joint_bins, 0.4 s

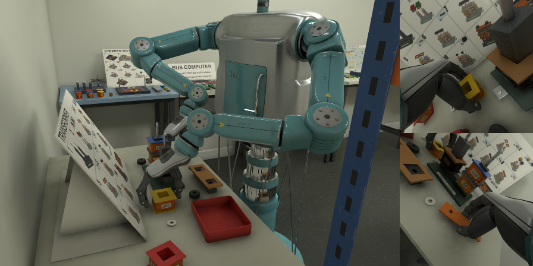R joints 88 21 -129 129 20 -86 127, 359 -87 21, 3 0 -100, 100 1 3, 25, tips 15 26 124, 22 65 125, 4 66 126. L joints 52 35 -64 97 29 -63 45, 542 142 26, 0 0 -100, -97 24 0, 71, tips 15 -4 124, 21 -89 126, 4 -90 126. Torso joints 312. Base. Camera 875 747 451, -56 -75 -34, -80 59 2

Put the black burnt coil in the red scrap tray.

128 128 128 128 128 128 128 27 128 128 128 128 128 128 128 128 128 139 132 137 148 143 105 129 188 128 128 128 128 128 128 128 128 128 128 128 128 128
